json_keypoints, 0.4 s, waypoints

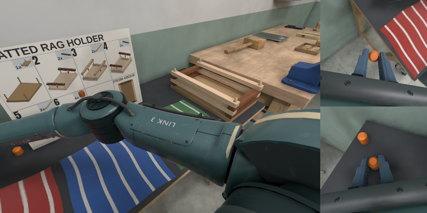R 633 212 19, 59 45 -67, 61 -79 0, 21. L 444 384 159, 32 -38 -86, -76 -65 0, 21. Base. Head -39 38. Camera 96 -54 423, 61 -50 -61, -63 -78 0
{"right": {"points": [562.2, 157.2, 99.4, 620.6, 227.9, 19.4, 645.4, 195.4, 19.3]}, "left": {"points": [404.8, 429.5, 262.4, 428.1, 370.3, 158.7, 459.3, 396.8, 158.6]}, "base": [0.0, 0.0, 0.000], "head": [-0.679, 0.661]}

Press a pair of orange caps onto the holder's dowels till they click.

{"right": {"points": [559.6, 156.8, 107.4, 620.6, 222.8, 26.3, 640.1, 196.9, 26.3]}, "left": {"points": [405.3, 429.9, 262.5, 431.3, 373.2, 158.7, 456.2, 394.0, 158.6]}, "base": [0.0, 0.3, 0.000]}
